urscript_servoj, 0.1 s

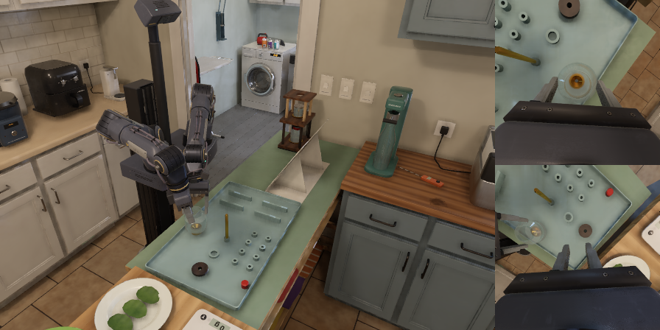R joints 57 38 52 61 -39 82 -58, 513 -498 1097, 14 14 -98, 70 -71 0, 31. L joints -57 74 -3 59 -10 42 2, 412 -348 975, 19 -33 -93, -87 -50 0, 75. Torso joints 588. Base. Camera 1092 -1173 1817, -41 75 -51, 87 49 2
servoj([0.9921, 0.6680, 0.9145, 1.0703, -0.6837, 1.4263, -1.0189]) # right
rq_move(184) # right
servoj([-1.0034, 1.2988, -0.0467, 1.0211, -0.1765, 0.7319, 0.0372]) # left
rq_move(80) # left
set_torso([0.588])
set_base([0.000, 0.000, 0.0000])

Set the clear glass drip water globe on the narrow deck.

servoj([-1.0036, 1.2983, -0.0468, 1.0216, -0.1767, 0.7306, 0.0373]) # left
rq_move(143) # left
